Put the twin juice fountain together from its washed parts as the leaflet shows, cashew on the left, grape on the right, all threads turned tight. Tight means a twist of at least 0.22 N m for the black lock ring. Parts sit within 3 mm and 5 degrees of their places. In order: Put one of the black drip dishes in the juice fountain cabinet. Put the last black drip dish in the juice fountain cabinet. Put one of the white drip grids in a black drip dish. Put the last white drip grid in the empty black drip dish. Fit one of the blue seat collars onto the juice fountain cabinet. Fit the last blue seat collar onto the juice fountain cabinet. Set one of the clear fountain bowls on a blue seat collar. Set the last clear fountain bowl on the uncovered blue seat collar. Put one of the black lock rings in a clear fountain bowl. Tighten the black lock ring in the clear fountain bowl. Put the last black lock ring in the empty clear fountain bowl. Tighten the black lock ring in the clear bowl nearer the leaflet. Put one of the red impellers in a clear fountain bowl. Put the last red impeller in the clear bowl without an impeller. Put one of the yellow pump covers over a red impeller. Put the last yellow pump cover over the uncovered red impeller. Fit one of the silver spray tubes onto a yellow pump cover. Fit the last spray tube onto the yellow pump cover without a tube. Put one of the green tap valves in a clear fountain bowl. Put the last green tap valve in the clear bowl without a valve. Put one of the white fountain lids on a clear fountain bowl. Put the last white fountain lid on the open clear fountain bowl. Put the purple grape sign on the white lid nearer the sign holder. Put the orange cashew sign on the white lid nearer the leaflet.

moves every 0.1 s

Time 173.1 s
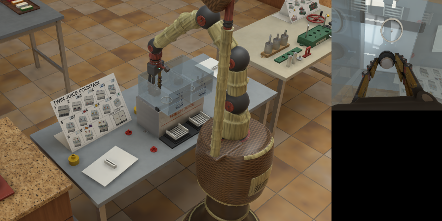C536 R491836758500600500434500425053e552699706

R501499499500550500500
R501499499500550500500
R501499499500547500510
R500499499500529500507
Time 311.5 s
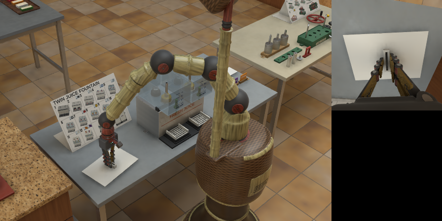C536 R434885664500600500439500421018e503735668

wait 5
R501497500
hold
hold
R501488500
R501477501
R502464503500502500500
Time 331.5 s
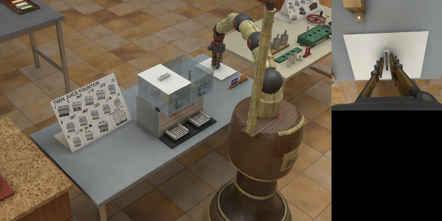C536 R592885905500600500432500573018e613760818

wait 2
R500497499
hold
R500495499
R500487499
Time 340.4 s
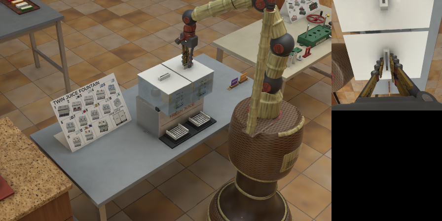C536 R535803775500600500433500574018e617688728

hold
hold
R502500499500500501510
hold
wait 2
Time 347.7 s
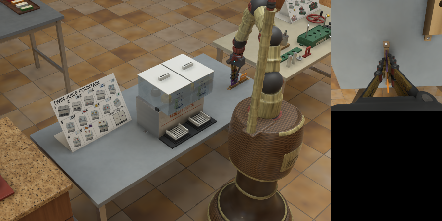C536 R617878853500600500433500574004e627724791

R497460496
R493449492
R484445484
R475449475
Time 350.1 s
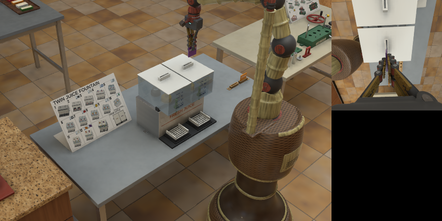C536 R539779778501600501433500574004e625685724

R487516487
R497516495
R501509499
R502502500
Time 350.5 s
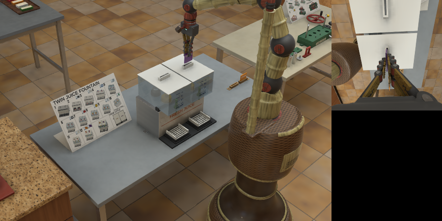C536 R535786774500600500433500574004e623686725

hold
hold
hold
hold
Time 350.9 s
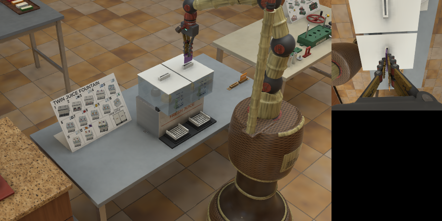C536 R535786774500600500433500574004e623686725

R502498500
R503498501
hold
hold
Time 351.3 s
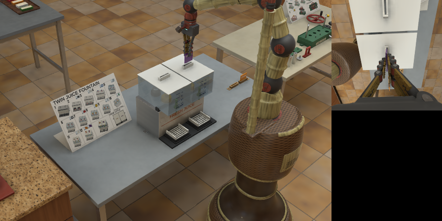C536 R535786775500600500433500574004e623686725

hold
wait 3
R502499500500500502500
R503500500501500505500
R504501499501500507500
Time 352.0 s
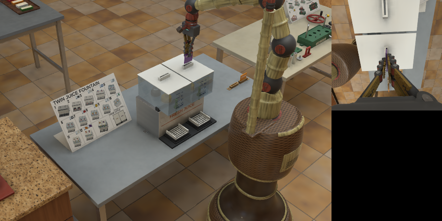C536 R536786775496600501433497574004e625685724

R504500499501501508500
R503501500500501507500
R503501500500500507500
R502502500500500506500
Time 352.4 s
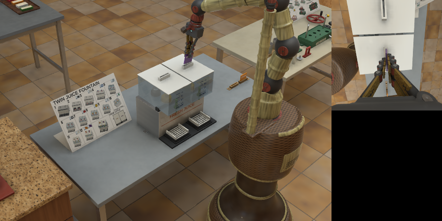C536 R536788775485599501434489574004e630685721

R502501500
R502502500
R501502500
R502502499
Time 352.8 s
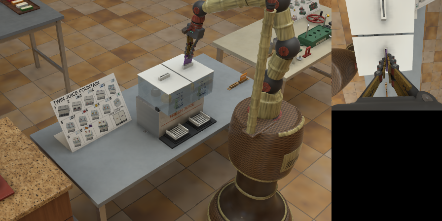C536 R536789775484599501434489575004e631685721

hold
R504501498
R505501498
R503499500500500499500
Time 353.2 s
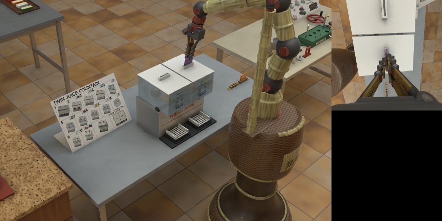C536 R537790774484599501434488575004e632685720

R501499501499500496500
R499500501499500494500
R499501501499499494500
R499500501499499495500
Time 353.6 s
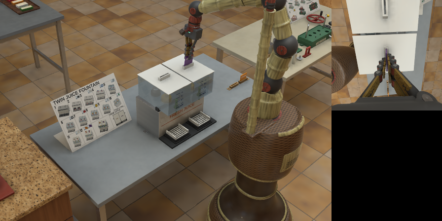C536 R536790775492600500433495574004e627686723

R499499501499500495500
R499500500500500495500
R499501500500500496500
R500500500500500497500
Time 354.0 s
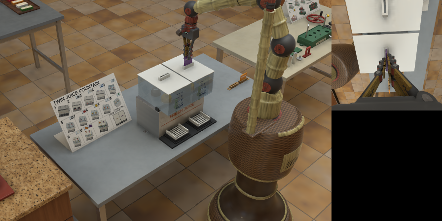C536 R535791775499600499433500574004e622686726

R501501500
R501502500
R501502500
R501502500
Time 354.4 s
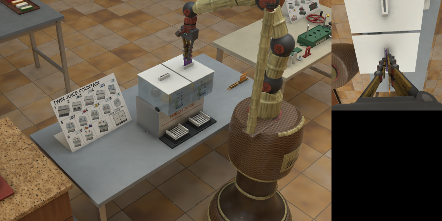C536 R535792775500600499433500574004e621686726

R501503499
R501504499
R502504500
R502502500
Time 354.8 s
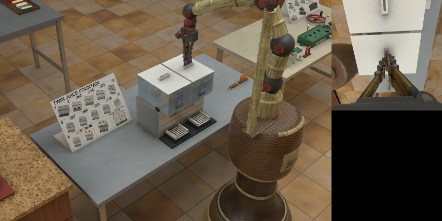C536 R535794775500600499433500574004e620687727

R502500500
hold
hold
R501498500
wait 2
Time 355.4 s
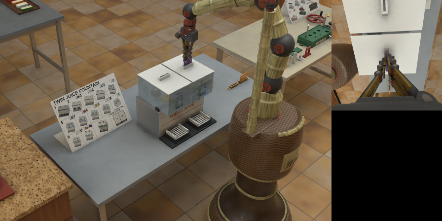C536 R535794775500600499433500574004e620687727

hold
R502499500500500500510
R502499500500500500509
hold
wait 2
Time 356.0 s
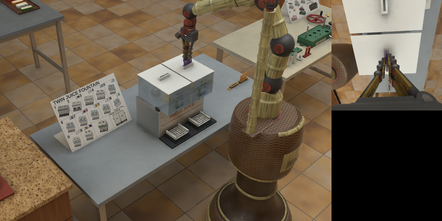C536 R535795775500600499433500574008e620687727

hold
hold
hold
R502488500
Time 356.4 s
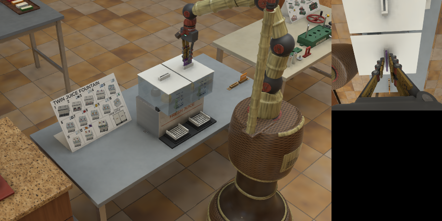C536 R535794775500600499433501574015e620687727

R503477500
R506463504
R512458509500500500509
R525478522
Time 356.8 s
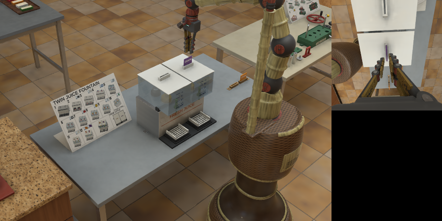C536 R538780778499600500433500574015e625685724

R537508534
R543526539
R543530539
R542531538
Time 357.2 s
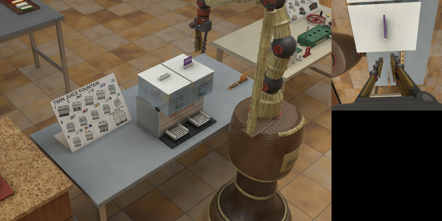C536 R555790794499600498433500574024e627685726

R542531538
R543533537
R543533538502500499500
R543533538
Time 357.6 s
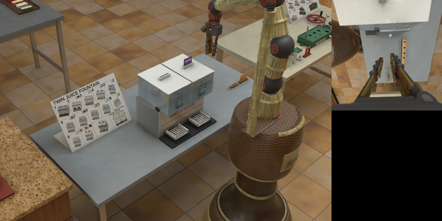C536 R572804810499600499433500574024e626687732

R542532538
R543532537
R543532537
R542533537
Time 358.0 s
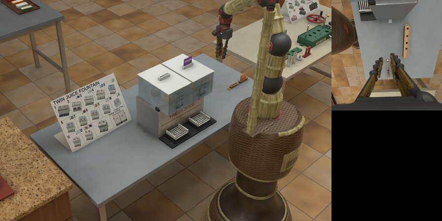C536 R590818826499600499433500574024e625691744

R542533538
R542532537
R542532537
R542533537
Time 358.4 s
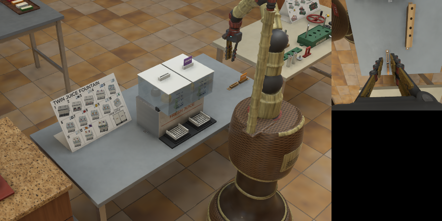C536 R607832843499600499433500574024e626697760

R542533537
R541532536
R541533536
R539536534
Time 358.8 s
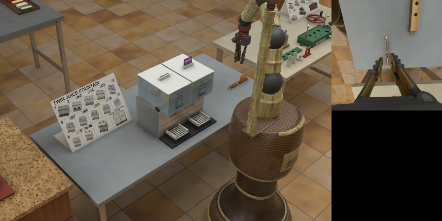C536 R624846859499600499433500574024e631707778

R536538531
R528539524
R519538515
R509531506
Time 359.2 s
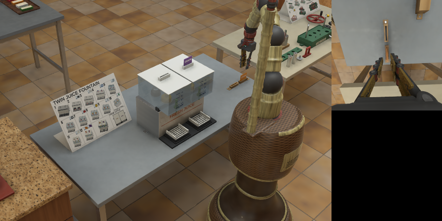C536 R635863868499600499433500574024e636720792

R503522501
R500511498
hold
R500499499501500499500
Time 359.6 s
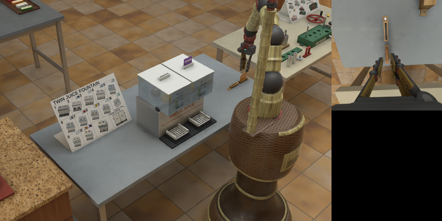C536 R635867868499600500433500574024e637723794

hold
hold
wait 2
R499498498
R499498497
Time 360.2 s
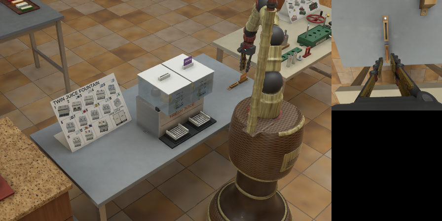C536 R635867869500600500433500574024e636723794

hold
hold
hold
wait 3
R499505499
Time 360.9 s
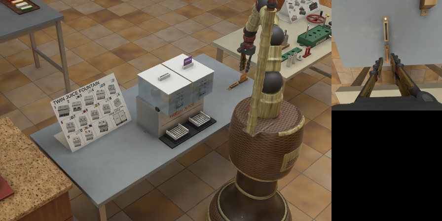C536 R635868868500600500433500574024e636723794

R498513499500499500500
R498521499
R499523499
R500519499501500501500
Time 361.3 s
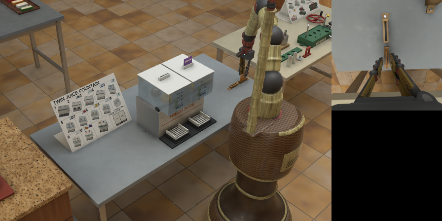C536 R634877868500600499432500574024e636728798

R500513498
hold
R500500498
hold
R500499499500500500476
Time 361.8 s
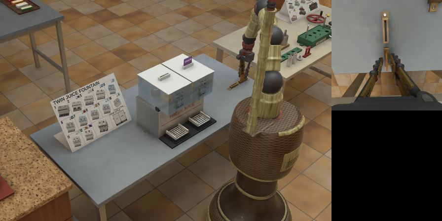C536 R634880868499600500432499574024e636730800

hold
hold
hold
hold
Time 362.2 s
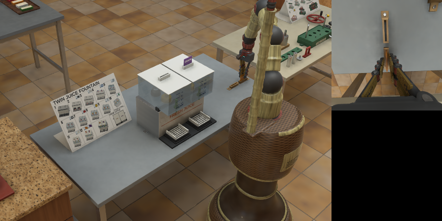C536 R634880868499600500432499574011e636730800

hold
hold
hold
hold
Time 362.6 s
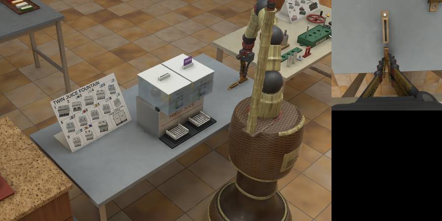C536 R634880868499600500432499574004e636730800

hold
R500488498
R500475498
R497459496
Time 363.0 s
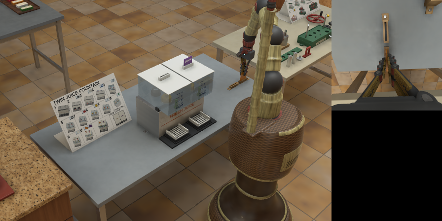C536 R634874868499600501432499574004e636727797

R492449492
R482447483
R473450474
R467455468
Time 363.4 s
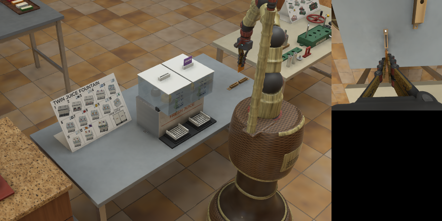C536 R626852860500600501432499574004e633713784

R464458466
R463460465
R463460464
R462461464
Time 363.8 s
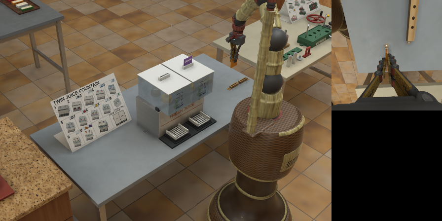C536 R610836845500600501432499574004e628701767

R462461464
R462461464
R462460464
R462460464
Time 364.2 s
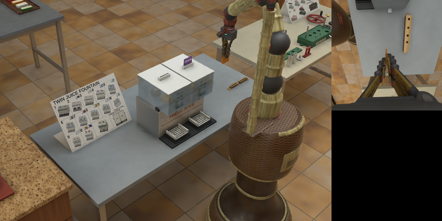C536 R594819830500600502432499574004e626693750

R463461464
R463461464
R462460464
R462460464
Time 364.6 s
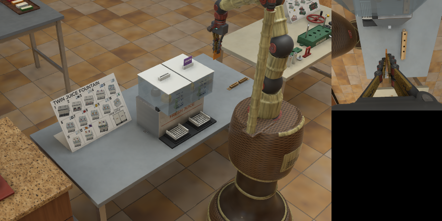C536 R578803815500600502432499574004e627688735

R463461465
R463461465
R463461465
R463461465
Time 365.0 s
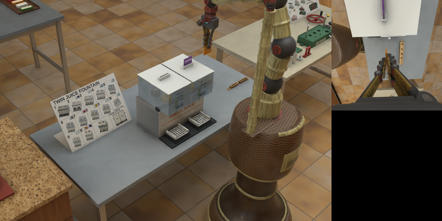C536 R562787800500600502432499574004e629685726

R463461465
R463462464
R462467463498500500500
R458480461
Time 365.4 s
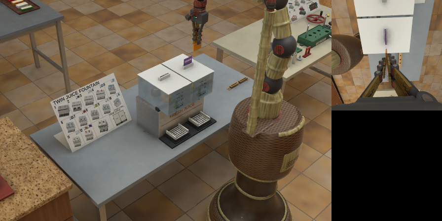C536 R545773785501600501432500574004e629684723

R455493458
R454499456
R454499456
R455499456
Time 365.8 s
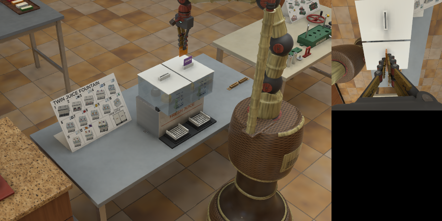C536 R525772766501600501432500574004e621685724

R455500456
R455502457
R457507459
R466518468
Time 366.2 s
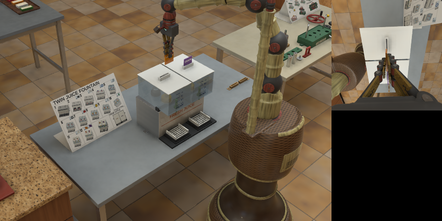C536 R506775749501600501432500574004e608687724

R478528479
R491527490
R499520496
R502509499
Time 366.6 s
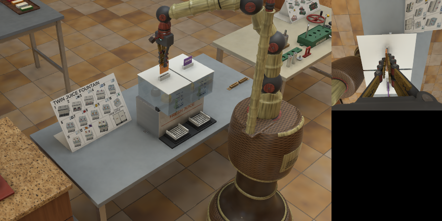C536 R503786745501600500432500574004e602690724

hold
hold
hold
R501499500
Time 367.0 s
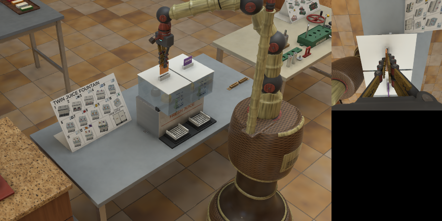C536 R502786745501600500432500574004e602690724

hold
R502499501
R503499501
R503498501
hold
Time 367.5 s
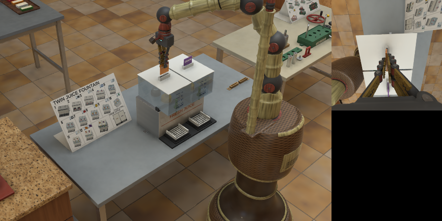C536 R503786745500600500432500574004e602690724

hold
hold
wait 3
R502499499501500500500
R502500498504500501500
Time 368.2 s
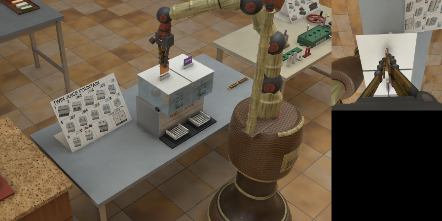C536 R503786745501600501432499574004e602690724

R502501498506500501500
R502501498507500501500
R502502498507500501500
R502502498507500500500
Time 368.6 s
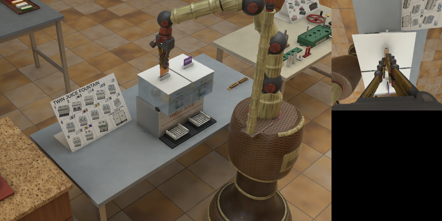C536 R503788744499599512432491573004e604689722

R501502499505500500500
R501502499
R502502500
R502501500
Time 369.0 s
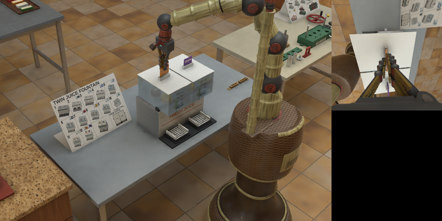C536 R503789744500599515432489573004e603690721

R502501499
R503501498
hold
R502500497
